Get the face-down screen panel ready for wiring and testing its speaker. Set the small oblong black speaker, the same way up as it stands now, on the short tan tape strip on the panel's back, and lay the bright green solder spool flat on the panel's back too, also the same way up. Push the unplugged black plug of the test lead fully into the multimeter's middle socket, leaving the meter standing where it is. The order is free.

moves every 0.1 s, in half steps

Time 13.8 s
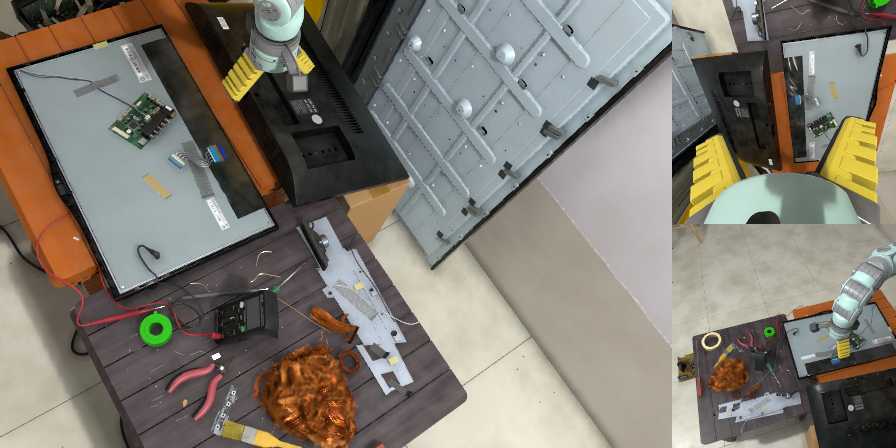C562 R518695405500600500416500446087e481637423

R500500500500500500468
R506498494
R516496484e516512488
R532494466500502500500
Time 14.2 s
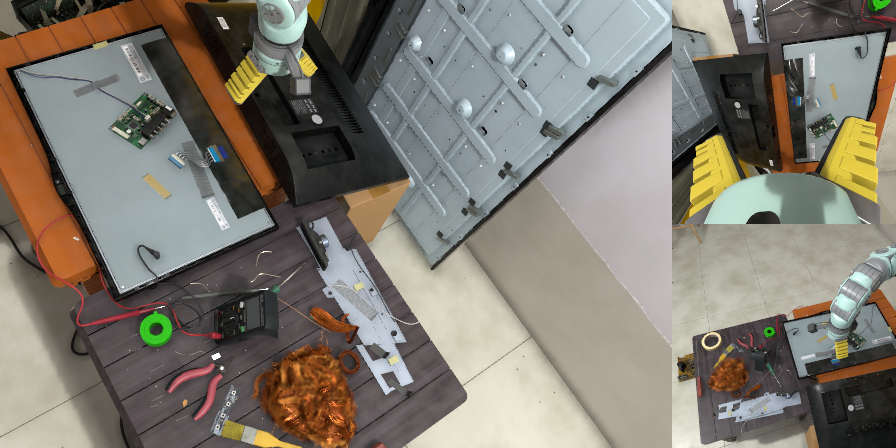C562 R520694403501600500416501446086e482638422

R550490448500504500500
R565488434499506502500e563498432
R573488426e574486425
R578488424497506501500e580480431
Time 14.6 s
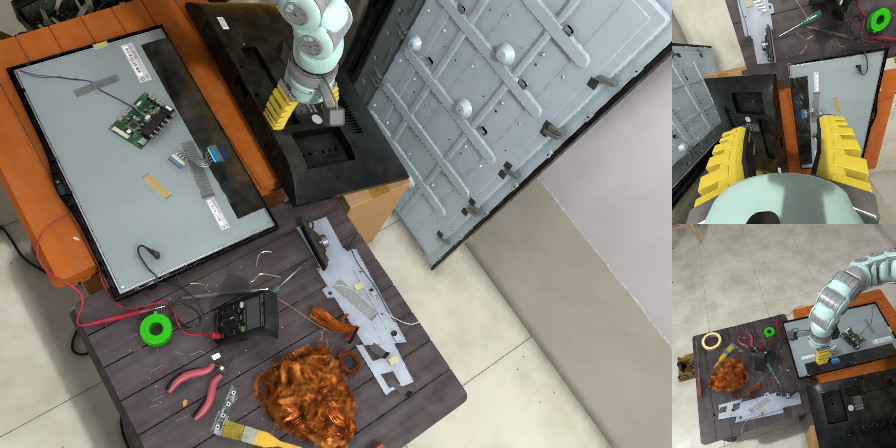C562 R533692390500600501414500449058e494639409

R579488420498506499500e587484441
R576492423498506499500
R570496430498506499500
R557498445
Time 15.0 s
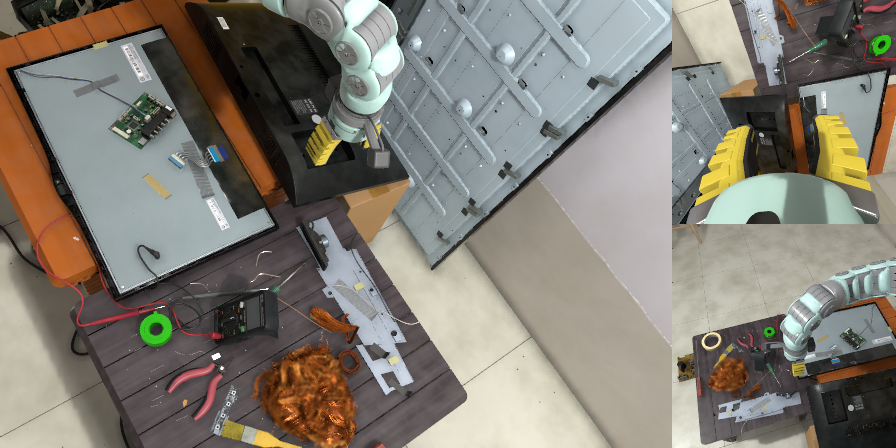C562 R549691375500600501412501453057e513636399

R538498459497502501500
R518500476
hold
hold
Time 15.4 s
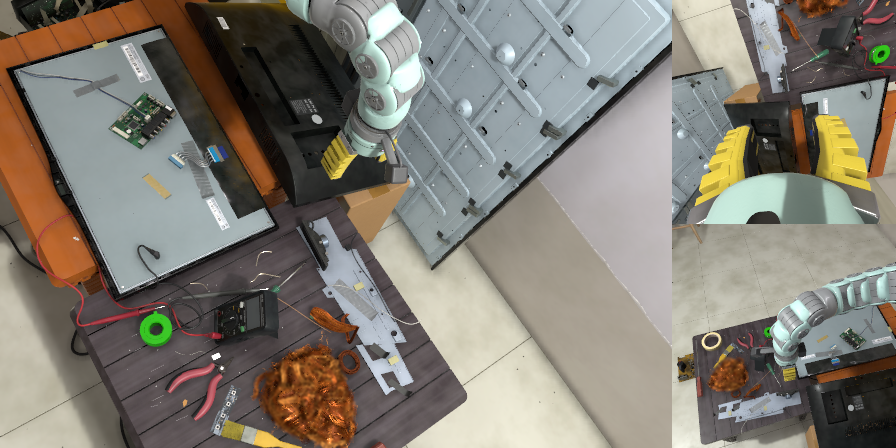C562 R553691371500600501412500453056e522635398

hold
R500500500
R500500500
R500504500
R498514499e498512499
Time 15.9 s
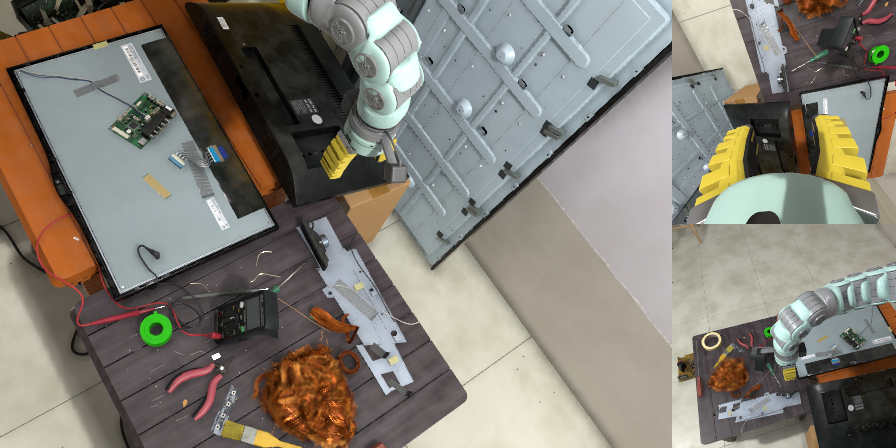C562 R553691371500600500412500453057e521635398

R500524500e498524499
R499532502e498534499
R500538500e498538499
R500548500e499544502
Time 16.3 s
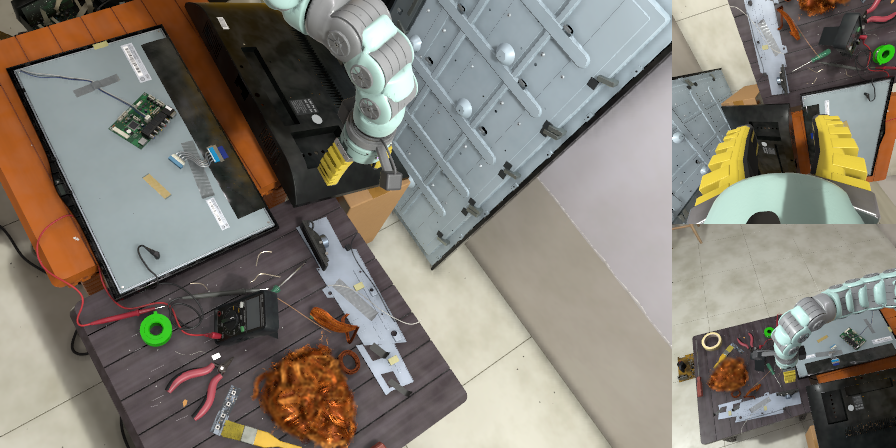C562 R553698371500600500412500453056e521641398

R500550500e501542503
R500542500e500536500
R501538498e498536499
R501536498e498536499
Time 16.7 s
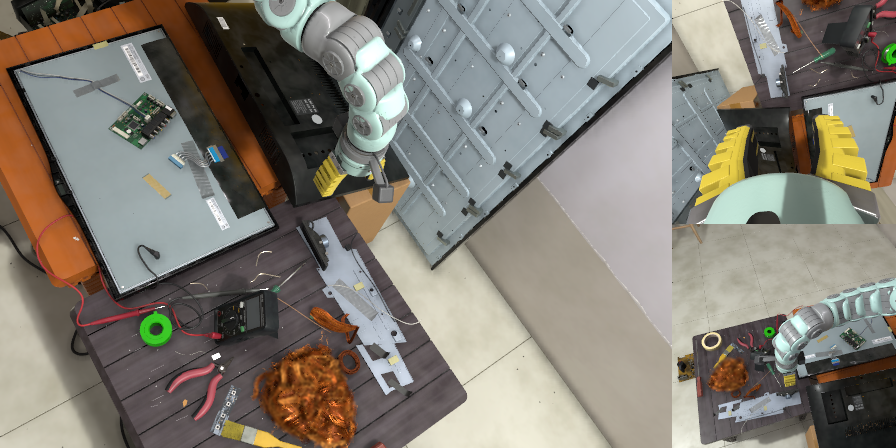C562 R552707371500600500412500453057e522650398

R500536500e498536499
R500538500e498538499
R500540500e498540499
R500540500e498540499
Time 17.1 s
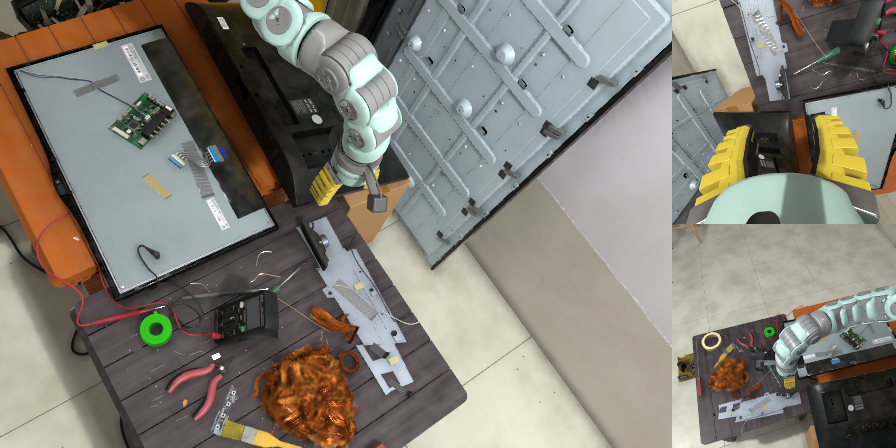C562 R553715371500600500412500453056e522658398

R500540500e498538499
R500536500e498536499
R500538500e500536500
R501536498e498536499
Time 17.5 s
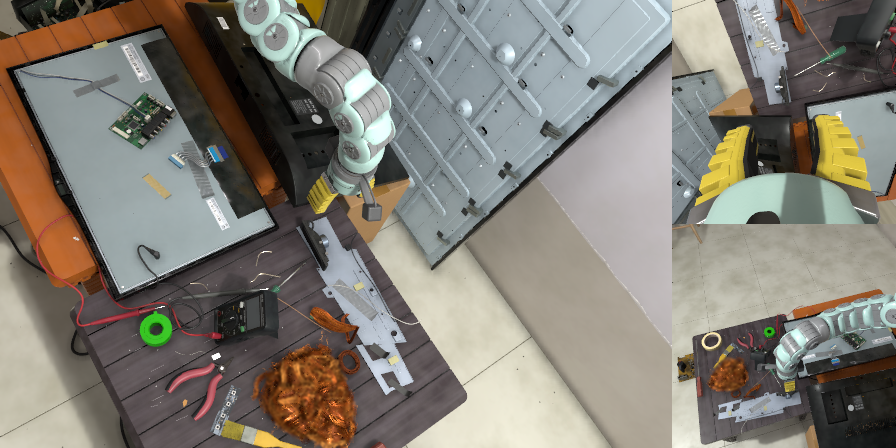C562 R553722371500600500412500453057e522665398

R500534500e498534499
R500534500e498532499
R500536500e498534499
R500538500e500536500
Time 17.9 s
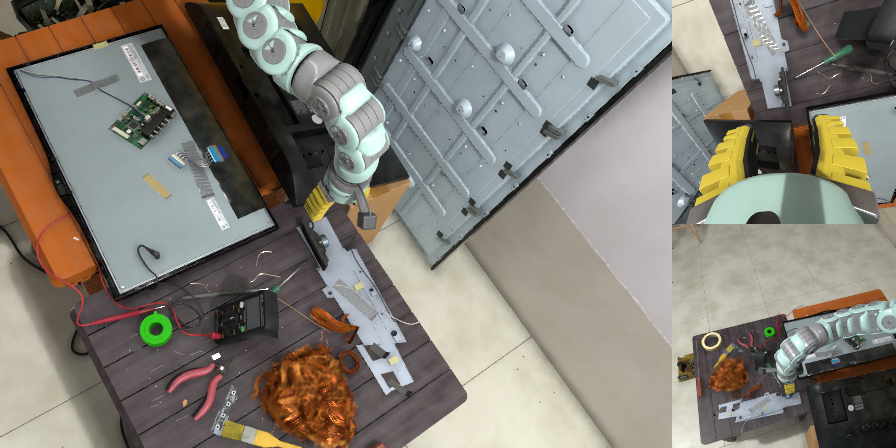C562 R552730371500600500412500453056e522673398

R502536501e498534499
R500534500e498532499
R500530500e496532499
R500532500e498534499
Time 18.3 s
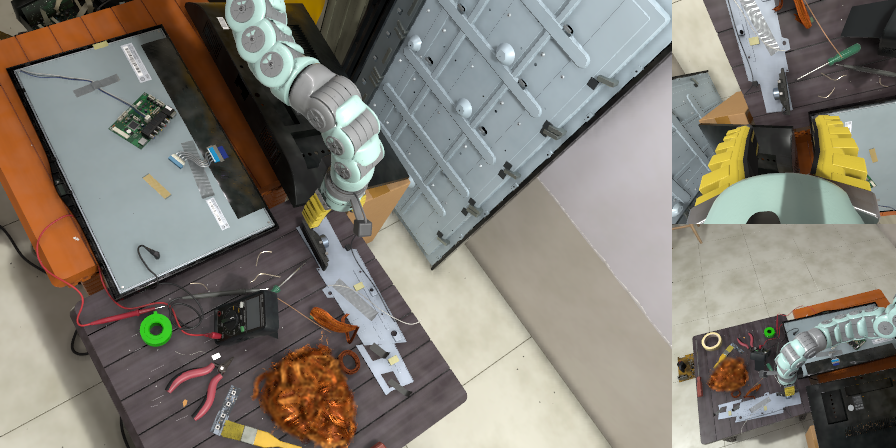C562 R553737371500600500412500453057e522680398

R500536500e498536499
R500538500e498536499
R500536500e498534499
R500534500e498532499
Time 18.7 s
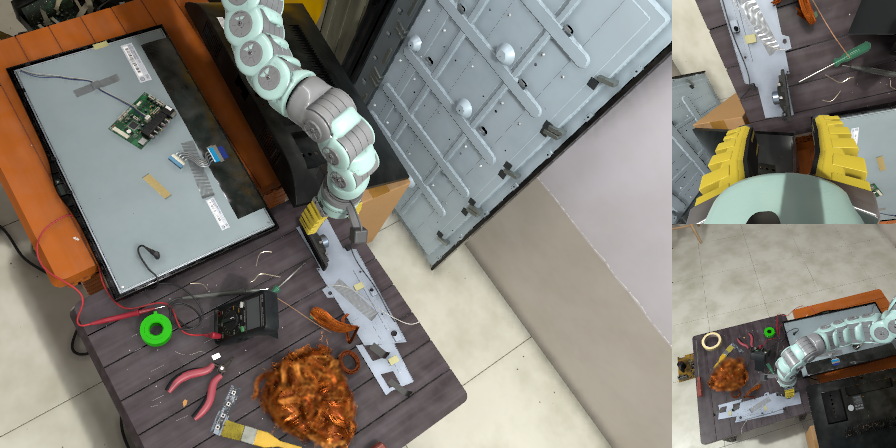C562 R553744371500600500412500453056e522687398

R500534500e498532499
R500536500e498534499
R500536500e498534499
R500536500e498534499
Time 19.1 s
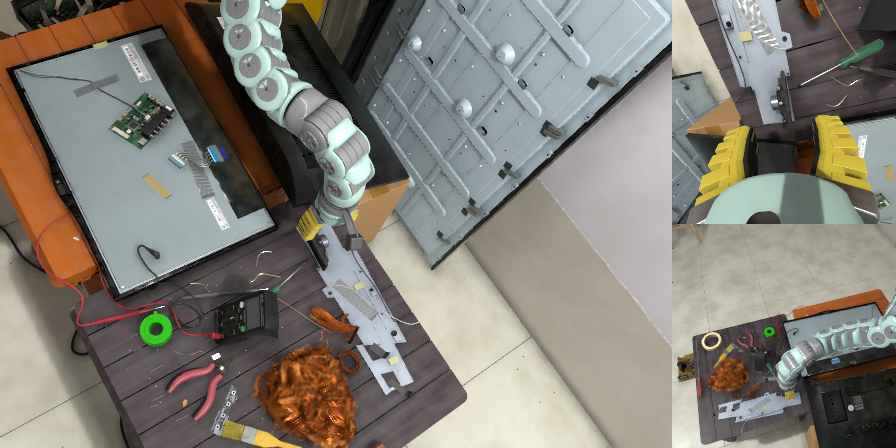C562 R553751371500600500412500453056e522694398

R500534500e498534499
R500534500e498534499
R500532500e498532499
R500528500e499530497
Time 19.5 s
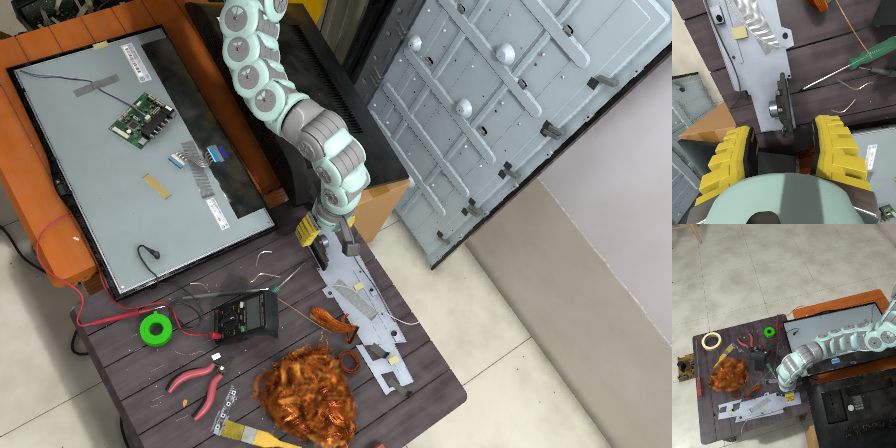C562 R553758371500600500412500453056e522701398

R500520500e495526496
R500512500e497516497
hold
R502502501500500500500
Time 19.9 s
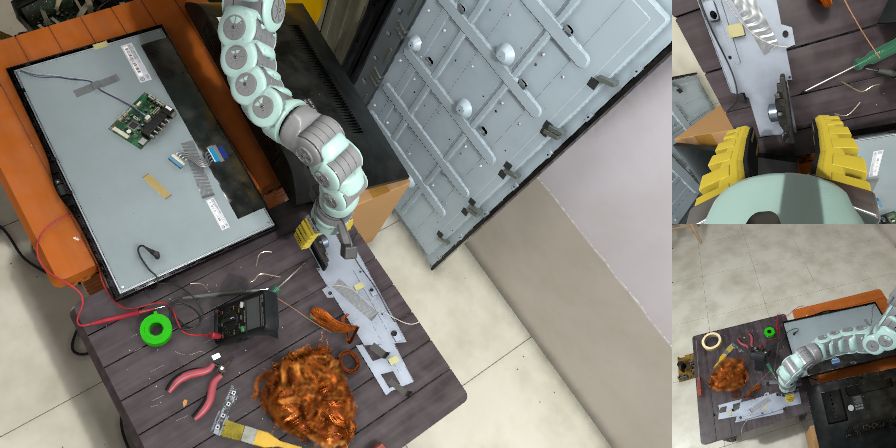C562 R553761371500600500412500453056e521705398

hold
hold
R498500499
hold
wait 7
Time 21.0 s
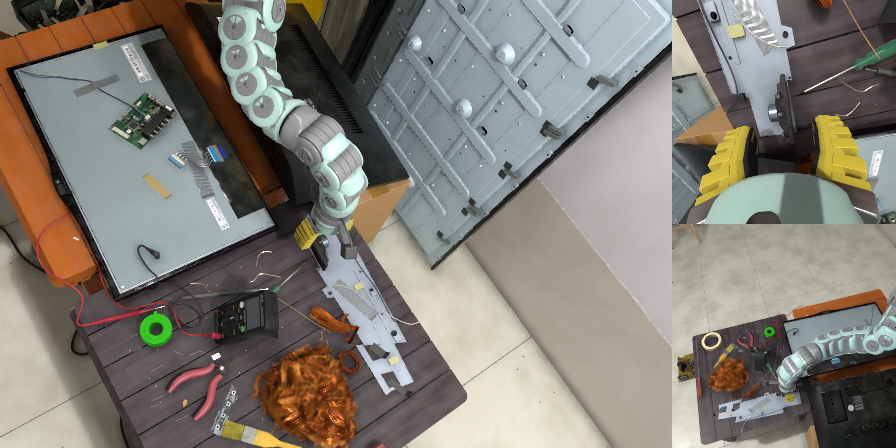C562 R553761371500600500412500453056e521705398

R503514503
R505528506501500498500
R505546506
R505556504
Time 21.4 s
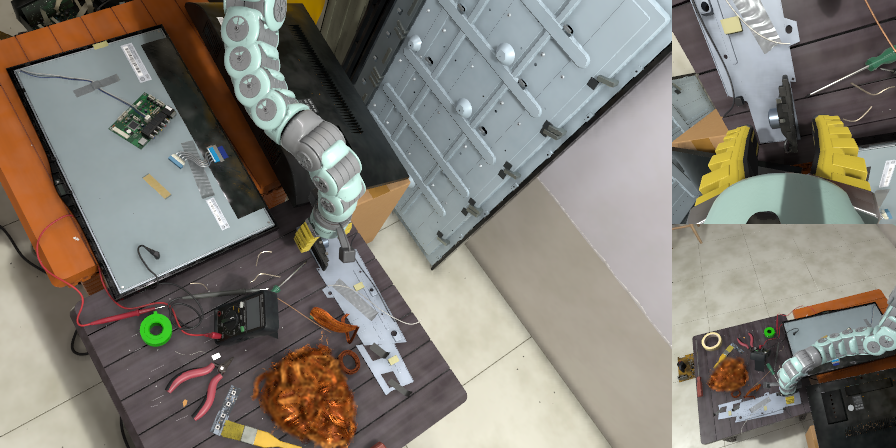C562 R553767372501600501412501453056e522707399

R503556503
R502546501499500497500
R500530500
R501516498
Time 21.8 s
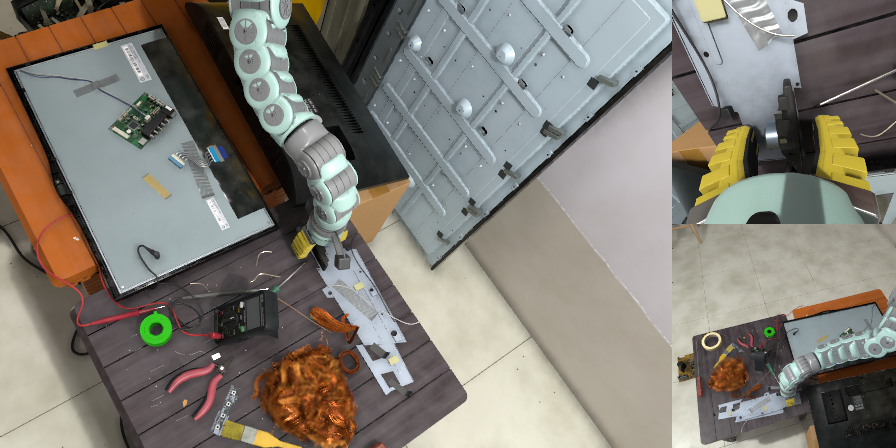C562 R554776372502600501412502453057e526711401

hold
R500502500
R500500500500500500463
hold
hold
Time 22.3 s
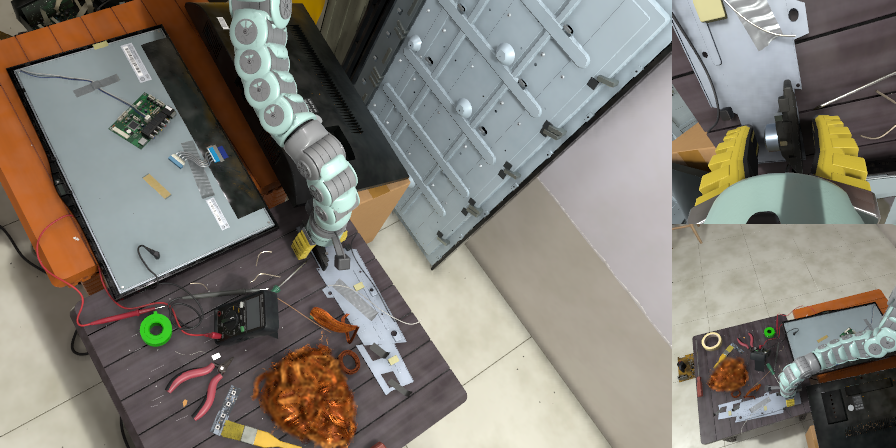C562 R554776372502600501412502453056e526711401

hold
hold
hold
hold
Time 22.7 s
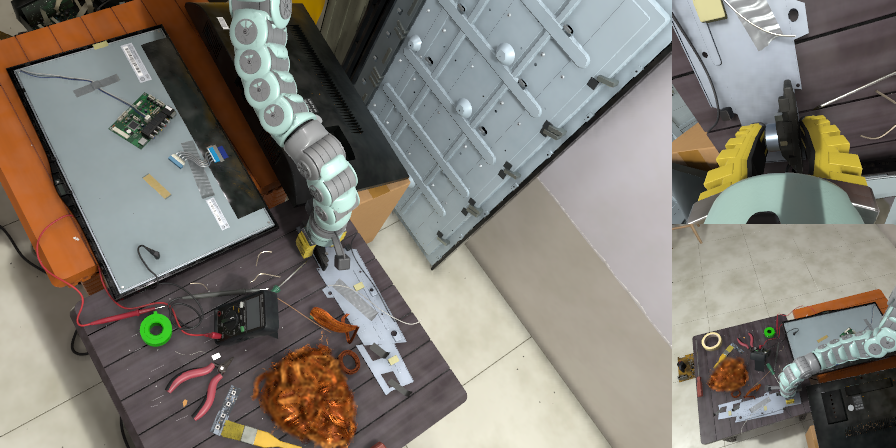C562 R554776372502600501412502453033e526711401

hold
hold
hold
hold
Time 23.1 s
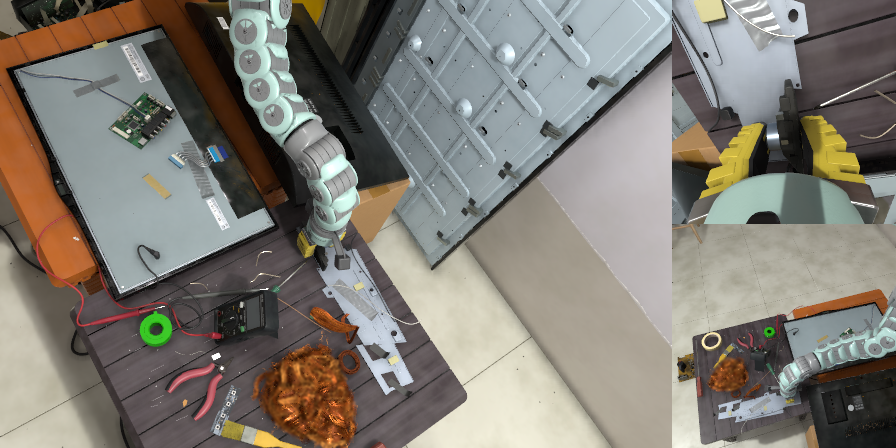C562 R554776372502600501412502453031e526711401

R500492500
R500478500500500500490
R498456499
R496442501
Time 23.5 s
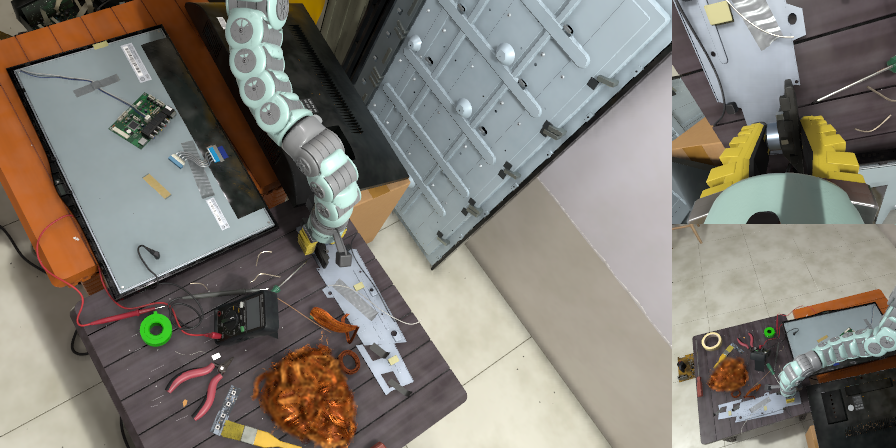C562 R554772372502600500412502453030e524710400

R471444506500498500500
R445458514500494500500
R413474525502490501500
R394488532502486501500
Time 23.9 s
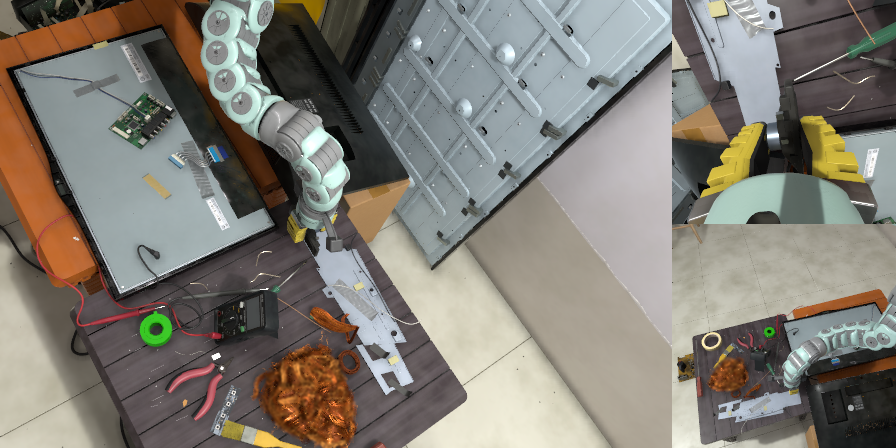C562 R544762375502600499414501450030e509707400

R387494534502486501504e388482524
R393496536504486501500e398482533
R395496534504488501500e408496545
R398496533502488501500e418506556
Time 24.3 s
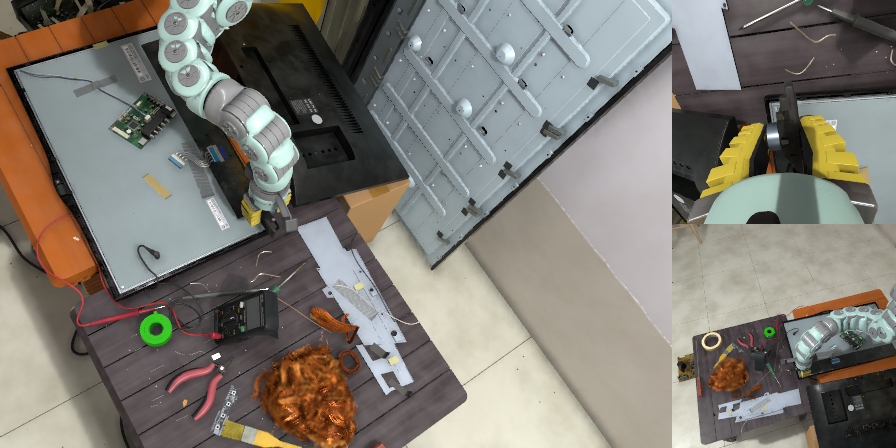C562 R521761381501600500419500442030e488704406

R393498534502486501500e425512567
R389500534502486501500e431512573
R385502533502486501500e438510577
R383502533500486500500e446508578
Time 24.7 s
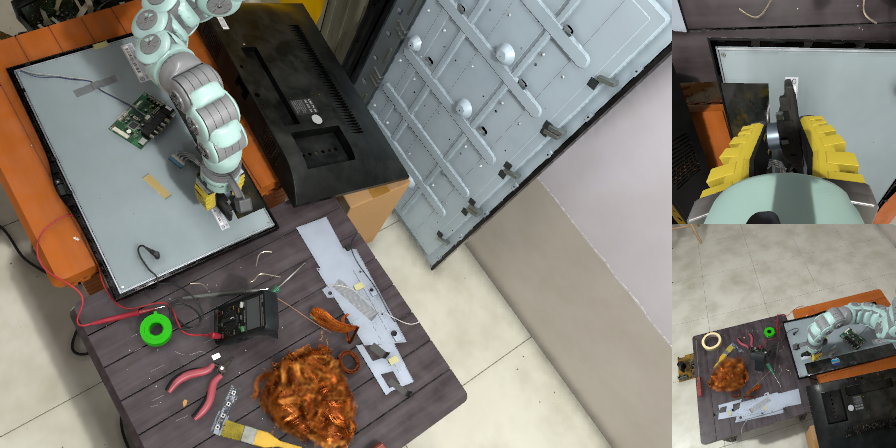C562 R499760388500600500425500434030e474706420

R383502533500486500500e456504574
R387504532500486500500e463502566
R403504528499488502500e472502550
R430504522499490502500e481502534
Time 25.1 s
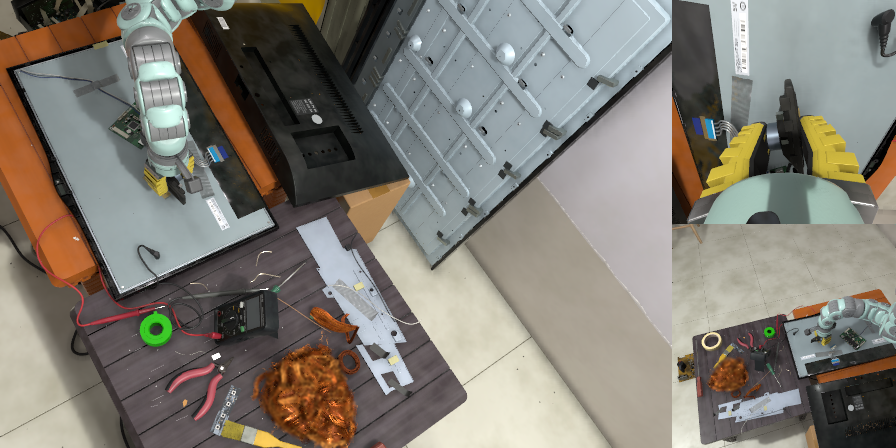C562 R476761394501600500431500427030e466707434

R458502512e490500518
hold
R496500499
hold
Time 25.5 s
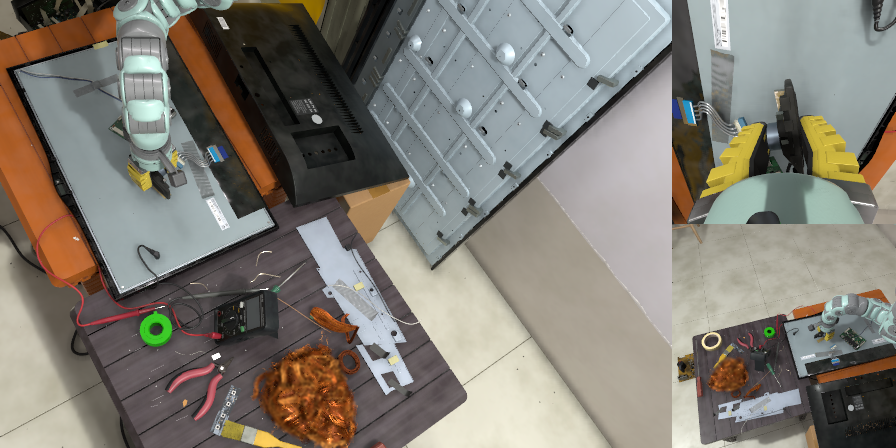C562 R471761395500600500433500426030e464707436

hold
hold
R500498500
hold
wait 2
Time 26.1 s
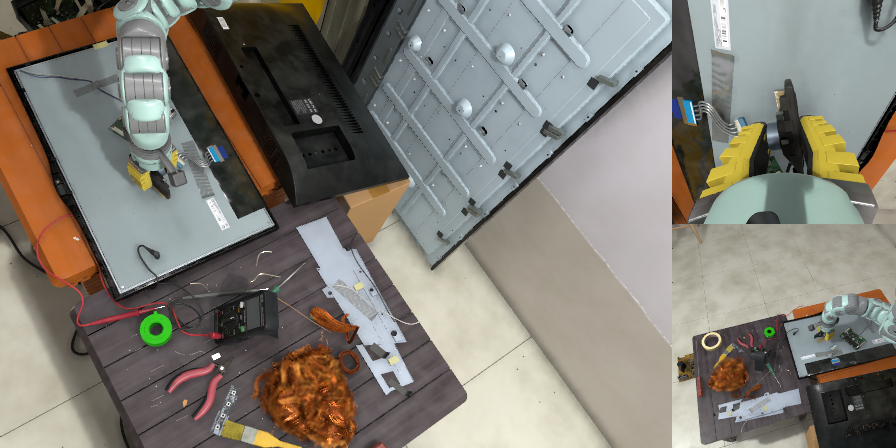C562 R471761395500600500433500426030e464706436

R502514501
R503528499502498501500
R503536499
R502534501
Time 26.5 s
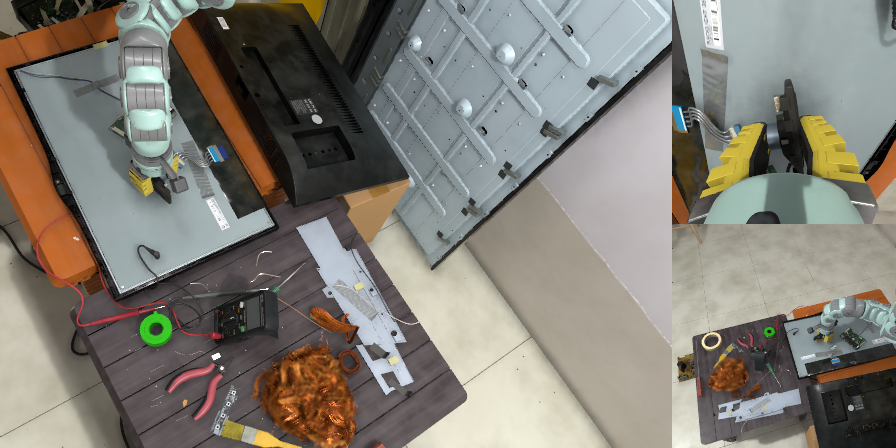C562 R471767395500600501434501425030e465709435

R502526501
R500514500497500501520
hold
R498500499
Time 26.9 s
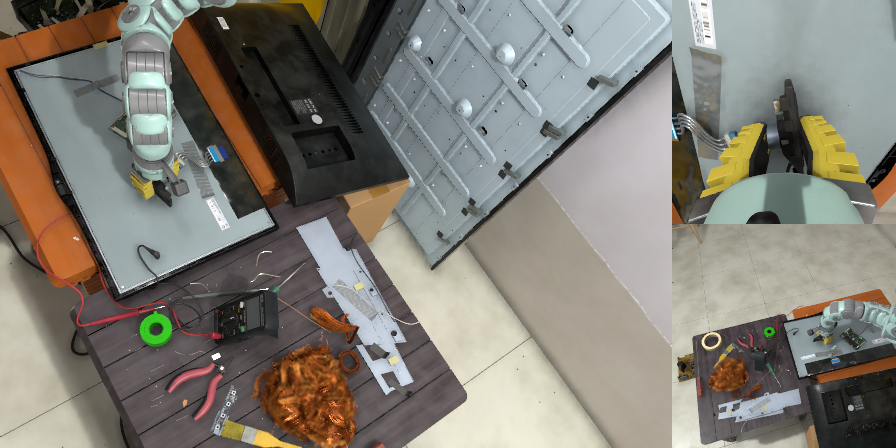C562 R471769395500600500434500425030e466710436

hold
hold
hold
hold
